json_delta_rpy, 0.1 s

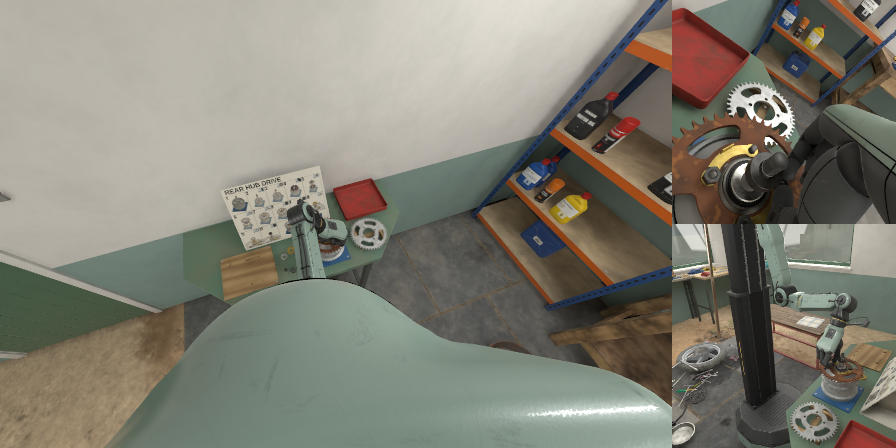R 546 -112 141, -1 9 -100, -3 -100 -9, 1, tips 22 41 129, 24 69 130, 8 53 86, -13 49 76. Base. Head -14 58. Camera 98 -16 993, 52 -13 -85, -24 -97 0

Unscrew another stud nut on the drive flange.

{"arm": {"position": {"x": 0.4, "y": -0.6, "z": 0.0}, "rotation": {"roll": 0.0, "pitch": -0.1, "yaw": 8.3}, "grip": 0.00, "thumb": {"thumb_x": 0.1, "thumb_y": 1.3, "thumb_z": -0.3}, "index": {"index_x": -0.2, "index_y": -1.3, "index_z": -0.9}, "middle": {"middle_x": 0.0, "middle_y": 0.1, "middle_z": -1.7}, "ring": {"ring_x": 0.0, "ring_y": 0.1, "ring_z": -1.7}}}
